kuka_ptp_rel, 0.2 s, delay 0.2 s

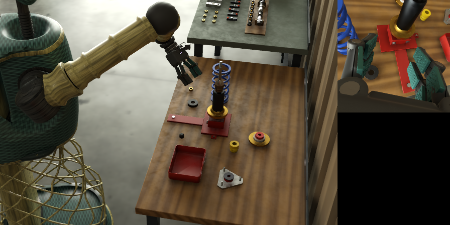R joints 120 -6 54 100 -93 -85 144, 702 127 189, 50 -50 -71, -71 -71 0, 66. Torso joints 578. Base. Camera 279 -1698 1490, 13 77 -63, 98 -17 0

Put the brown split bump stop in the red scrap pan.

PTP_REL {A1 1.52, A2 4.50, A3 -1.49, A4 2.30, A5 -3.68, A6 3.04, A7 -4.29}
SET_torso({t1 1.6})
